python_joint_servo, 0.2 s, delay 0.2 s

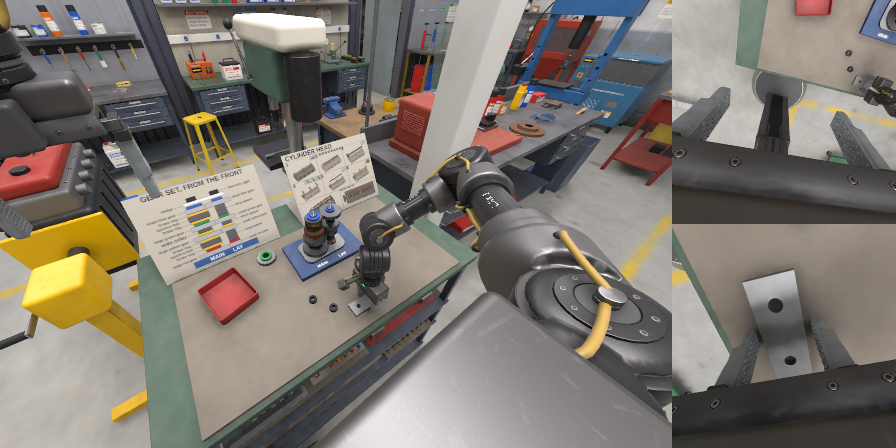R joints 80 51 -122 112 -54 -20 -123, 389 -356 24, 0 0 -100, 100 -2 0, 57. L joints 160 -1 -138 96 -30 64 -167, 454 56 555, 0 0 -100, 0 -100 0, 110. Torso joints 924. Base. Head -35 43. Camera 118 -48 725, 60 -42 -68, -57 -82 0
right.servo_j([1.388, 0.887, -2.134, 1.949, -0.934, -0.350, -2.139])
right.gripper.move(0.057)
left.servo_j([2.787, -0.026, -2.404, 1.679, -0.524, 1.126, -2.911])
left.gripper.move(0.110)
torso.move(0.924)
base.move(0.000, 0.000, 0.000)
head.move(-0.610, 0.749)

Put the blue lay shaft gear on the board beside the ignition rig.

right.servo_j([1.418, 0.905, -2.125, 1.985, -0.964, -0.338, -2.098])
right.gripper.move(0.058)
left.servo_j([2.788, -0.025, -2.403, 1.681, -0.524, 1.125, -2.910])
